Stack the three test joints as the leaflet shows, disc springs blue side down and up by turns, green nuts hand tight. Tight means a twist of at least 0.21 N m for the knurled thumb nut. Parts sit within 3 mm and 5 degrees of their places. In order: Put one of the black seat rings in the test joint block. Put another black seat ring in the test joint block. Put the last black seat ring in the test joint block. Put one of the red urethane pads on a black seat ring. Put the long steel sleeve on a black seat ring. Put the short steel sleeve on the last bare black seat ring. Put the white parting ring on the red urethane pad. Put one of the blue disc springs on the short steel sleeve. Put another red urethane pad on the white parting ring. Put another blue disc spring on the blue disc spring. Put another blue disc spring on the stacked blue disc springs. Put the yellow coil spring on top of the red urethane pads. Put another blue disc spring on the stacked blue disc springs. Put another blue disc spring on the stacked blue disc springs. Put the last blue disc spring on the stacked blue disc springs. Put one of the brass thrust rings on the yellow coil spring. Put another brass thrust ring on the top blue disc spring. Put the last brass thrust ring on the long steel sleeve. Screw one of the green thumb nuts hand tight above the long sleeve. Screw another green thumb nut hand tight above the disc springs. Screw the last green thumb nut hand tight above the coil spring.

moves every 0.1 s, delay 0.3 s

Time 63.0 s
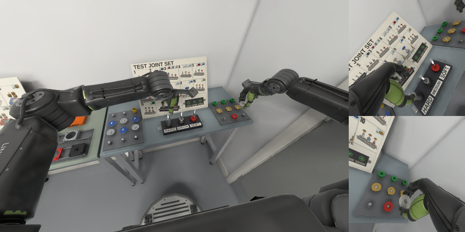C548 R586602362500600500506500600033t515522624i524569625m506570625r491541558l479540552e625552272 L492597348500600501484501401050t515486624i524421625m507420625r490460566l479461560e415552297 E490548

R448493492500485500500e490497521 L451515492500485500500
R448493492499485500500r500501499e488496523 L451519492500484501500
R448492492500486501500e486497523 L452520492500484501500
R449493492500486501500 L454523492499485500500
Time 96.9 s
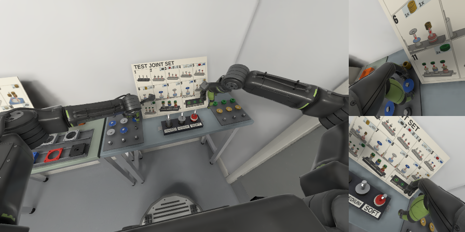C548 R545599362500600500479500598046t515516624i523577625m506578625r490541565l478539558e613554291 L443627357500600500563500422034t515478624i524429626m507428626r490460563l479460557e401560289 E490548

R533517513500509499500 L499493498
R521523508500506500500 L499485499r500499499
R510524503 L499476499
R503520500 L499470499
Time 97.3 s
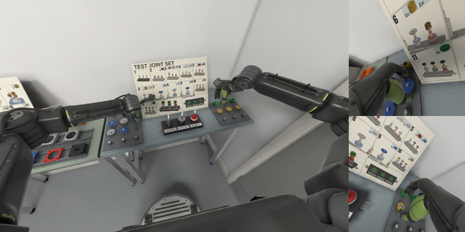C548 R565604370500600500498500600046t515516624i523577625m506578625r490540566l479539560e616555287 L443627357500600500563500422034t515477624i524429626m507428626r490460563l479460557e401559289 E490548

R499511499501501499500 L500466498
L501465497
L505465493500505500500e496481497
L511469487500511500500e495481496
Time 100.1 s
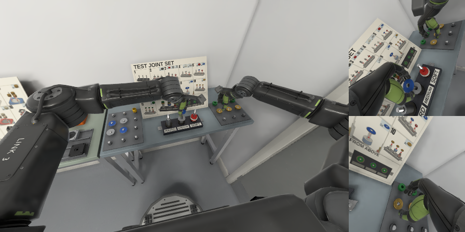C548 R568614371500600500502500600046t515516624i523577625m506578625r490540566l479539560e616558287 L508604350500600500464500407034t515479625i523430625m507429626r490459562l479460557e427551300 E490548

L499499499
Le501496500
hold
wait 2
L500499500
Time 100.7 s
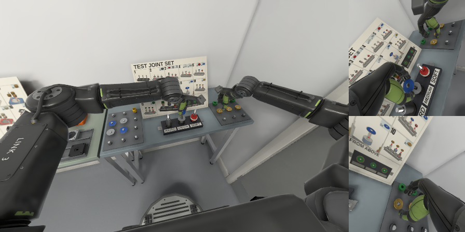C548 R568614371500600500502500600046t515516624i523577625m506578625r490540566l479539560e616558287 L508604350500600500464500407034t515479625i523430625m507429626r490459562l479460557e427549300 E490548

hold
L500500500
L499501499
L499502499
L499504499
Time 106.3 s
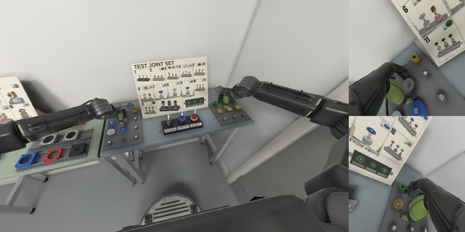C548 R569614372500600500502500600046t515516624i523577625m506578625r490540566l479539560e616556287 L427626353500600500524500403040t515481625i524426626m507426626r490460566l479461559e383559273 E490548

Lt500497499i500502499m499503498
Lr500500498l500500499
Li500503499m500504499l500500498
Lr500500498
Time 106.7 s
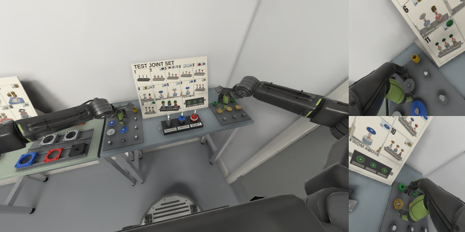C548 R569614371500600500502500600046t515516624i523577625m506578625r490540566l479539560e617556287 L427626353500600500524500403035t515478625i524428626m507428626r490460566l479461559e383559273 E490548

hold
Lm500503500r500499498l501499499
hold
hold
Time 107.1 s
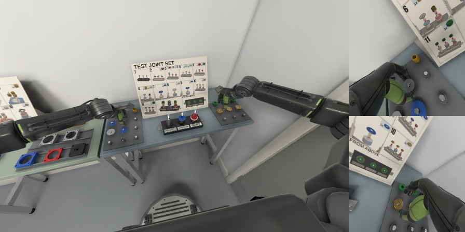C548 R569614371500600500502500600046t515516624i523577625m506578625r490540566l479539560e617556287 L427626353500600500524500403034t515478624i524429625m507428625r490460564l478461558e383559273 E490548

L500497499
L500489499
L500477498e498487499
L501464498
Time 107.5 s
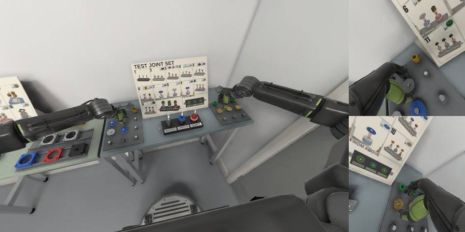C548 R569614371500600500502500600046t515516624i523577625m506578625r490540566l479539560e617556287 L427626353500600500524500403034t515478624i524429625m507428626r490459562l479460557e383559273 E490548

L504456499500501501500
L517459499500503501500
L533467498500506500500
L545479498500510500500e517489519
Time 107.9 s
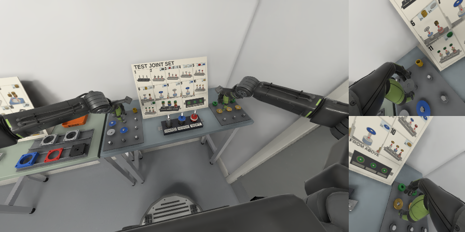C548 R569614372500600500502500600046t515516624i523577625m506578625r490540566l479539560e617557287 L428613353500600500524500403034t515479624i524430625m506429626r490459562l479460557e382553272 E490548

L551488498500512500500e521491522
L553493497500513500500e524495523
L552493497500514500500e525497522
L552493497500514499500e524498520
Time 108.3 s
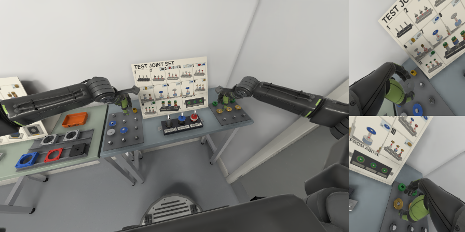C548 R569614372500600500502500600046t515516624i523577625m506578625r490540566l479539560e616557287 L445603352500600500511500401034t515479624i524430625m506429626r490459562l479460557e388548279 E490548

L552492497500513499500e528498521
L552493497500513500500e530497520
L552494497500513500500e532497519
L552493497501514499500
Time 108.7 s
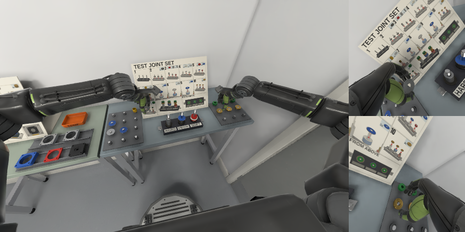C548 R569614372500600500502500600046t515516624i523577625m506578625r490540566l479539560e616557287 L468600352500600500491500400034t515479624i524430625m506429626r490459562l479460557e399547289 E490548

L552492497501513499500
L551495497500510500500
L548497497500508500500
L536507497e530503509
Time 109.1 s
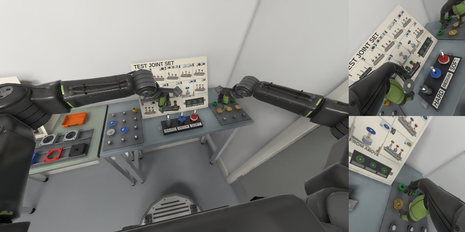C548 R569614371500600500502500600046t515516624i523577625m506578625r490540566l479539560e616556287 L491597351500600500471500404034t515479624i524430625m506429626r490459562l479460557e414546296 E490548

L522516498
L509515499
L501508499
L499502499
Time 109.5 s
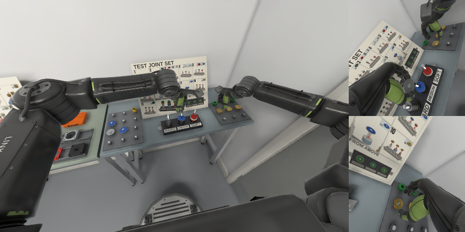C548 R568614371500600500502500600046t515516624i523577625m506578625r490540566l479539560e616556287 L508600350499600500464500407034t515479624i524430625m506429626r490459562l479460557e426547300 E490548

hold
hold
hold
hold
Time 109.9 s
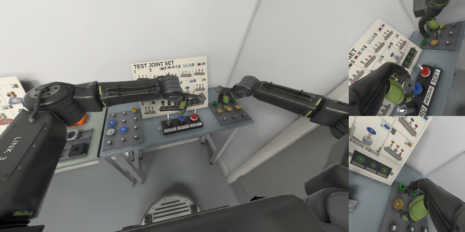C548 R568614371500600500502500600046t515516624i523577625m506578625r490540566l479539560e616556287 L508603350500600500464500407034t515479624i524430625m506429626r490459562l479460557e427548301 E490548

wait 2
L499499500
hold
L499500500
L499501499
L499503499
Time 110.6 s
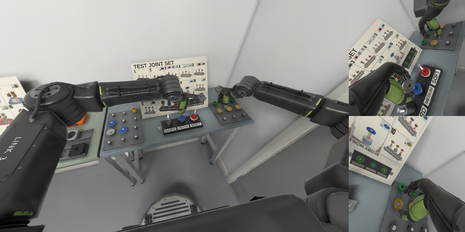C548 R568614371500600500502500600046t515516624i523577625m506578625r490540566l479539560e616556287 L508603351500600500464500407034t515479624i524430625m506429626r490459562l479460557e427549301 E490548

L499504499
L499507499
L499511498
L499515498
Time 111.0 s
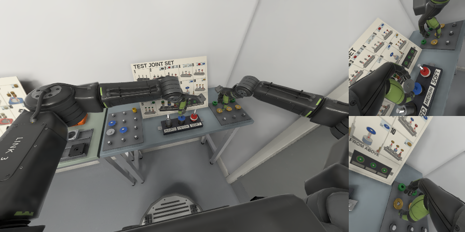C548 R568614371500600500502500600046t515516624i523577625m506578625r490540566l479539560e616556287 L508604351500600500464500407034t515479624i524430625m506429626r490459562l479460557e427550301 E490548

L499517499
L500515499
L500511499
L499506499
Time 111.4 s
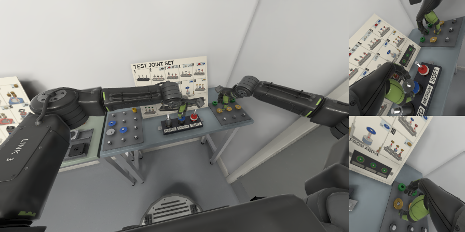C548 R568614371500600500502500600046t515516624i523577625m506578625r490540566l479539560e616556287 L508611351500600500464500407034t515479624i524430625m506429626r490459562l479460557e428553301 E490548

hold
L499499499
hold
Li499500500m500502499
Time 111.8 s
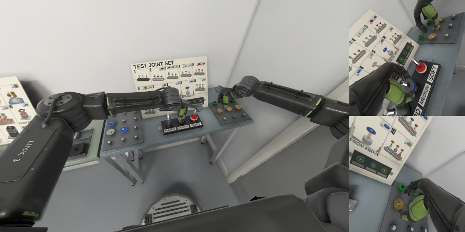C548 R568614371500600500502500600046t515516624i523577625m506578625r490540566l479539560e616556287 L508614351500600500464500407034t515479624i524430625m506429626r490459562l479460557e428556301 E490548

L499499499t500499500i499500500m500501500
L499497499t500501500i500499500m500499500
L499486499t500503500i501497500m500496500e499489500
L498471499t500505500i501495500m500494500
L495460498t500506500i500494500m500493500r500500502l500500501
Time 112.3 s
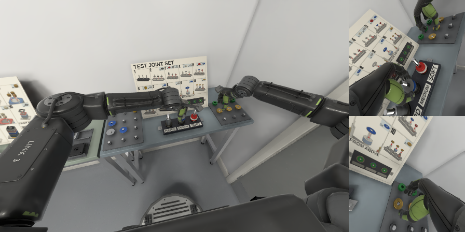C548 R568614371500600500502500600046t515516624i523577625m506578625r490540566l479539560e616556287 L508614351500600500464500407035t515479624i523430625m507429626r490459562l479460557e428556301 E490548

L489458496t500503500m500496499l500500502
L472472493500497500500
L456490491500494500500i500499500r500500502e463493488
L447500490500491500500l500501501e460496485
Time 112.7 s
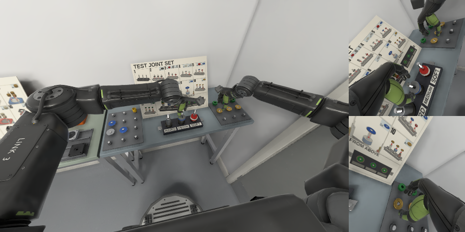C548 R568614371500600500502500600046t515516624i523577625m506578625r490540566l479539560e616556287 L507602350500600500464500407046t515484624i524424625m507422626r490459563l479460557e425547300 E490548

L446502489500490500500r500501501e460499482
L448504488499489500500e461503480
L448505489499488500500m500501500e465502479
L449506489500488500500
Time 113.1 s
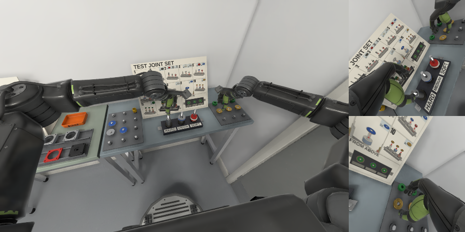C548 R568614371500600500502500600046t515516624i523577625m506578625r490540566l479539560e616557287 L489598347500600501474501403047t515484624i524423625m507422625r491459566l479461559e408546293 E490548

L448507490500489500500
L448507495500489500500
L449508502499488501500e478503479
L458508518499488501500e491502491
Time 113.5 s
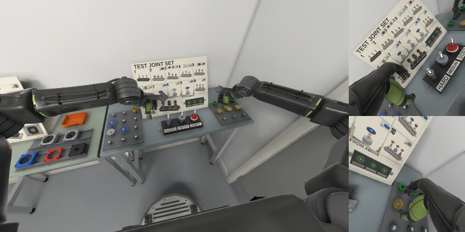C548 R569614371500600500502500600046t515516624i523577625m506578625r490540566l479539560e616556287 L466600343501600501491501400047t515484624i524423625m507422625r491460566l479461559e392547283 E490548

L468506535500489500500e504503504
L477506545500489500500e514503514
L483506548500489500500
L488509546501490500500
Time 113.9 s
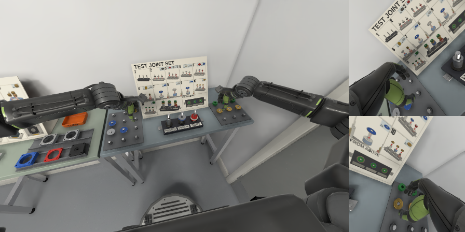C548 R569614372500600500502500600046t515516624i523577625m506578625r490540566l479539560e617557287 L447604348500600500509500400047t515484624i524423625m507422625r491460566l479461559e387549279 E490548

L490514538501492500500
L494522523
L497526509
L499528501e505512503
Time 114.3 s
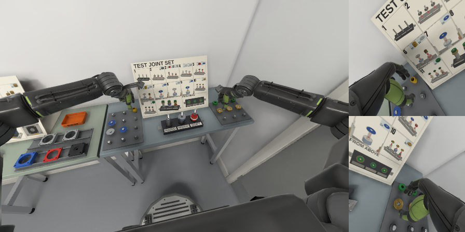C548 R569613371500600500502500600046t515516624i523577625m506578625r490540566l479539560e616556287 L440607367501600500524499403047t515484624i524423625m507422625r491460566l479461559e396551286 E490548

L500525499
L501516499
L501509499
L499502499
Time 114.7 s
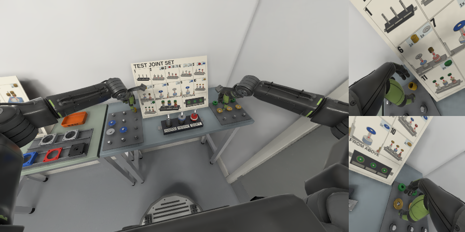C548 R569614371500600500502500600046t515516624i523577625m506578625r490540566l479539560e616556287 L438619372500600500526500403047t515484624i524423625m507422625r491460566l479461559e398557288 E490548

hold
L499499499
hold
hold
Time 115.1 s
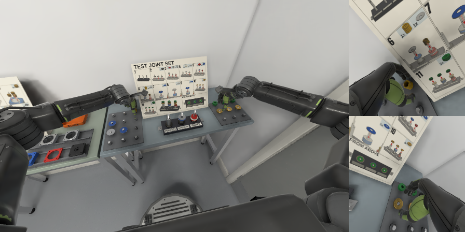C548 R569614371500600500502500600046t515516624i523577625m506578625r490540566l479539560e616556287 L438623372500600500526500403047t515484624i524423625m507422625r491460566l479461559e399559288 E490548

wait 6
Lt500495500i500504500m500504500
hold
Lt500495500i500504500m500504500
Lt500496500i500504500m500504500
Lt500496500i500504500m500504500
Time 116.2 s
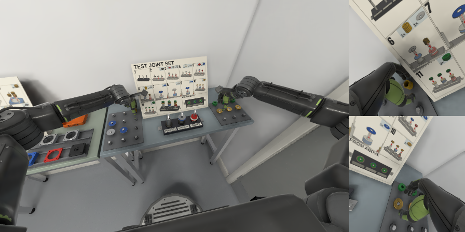C548 R569614371500600500502500600046t515516624i523577625m506578625r490540566l479539560e616556287 L439623372500600500526500403043t515482624i524424625m507424625r491460566l479461559e399559288 E490548

Lt500496500i500504500m500504500
Lt500496500i500504500m500504500
Lt500496500i500504500m500504500
Lt500496500i500504500m500504500
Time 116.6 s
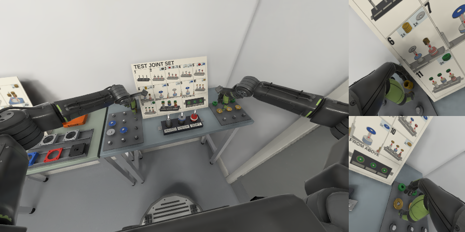C548 R569614371500600500502500600046t515516624i523577625m506578625r490540566l479539560e616556287 L439623372500600500526500403033t515477624i524430625m506429625r491460566l479461559e399559288 E490548

Lt500496500i500504500m500504500
Lt500496500i500504500m500504500
Lt500496500i500504500m500504500
Lt500496500i500504500m500504500
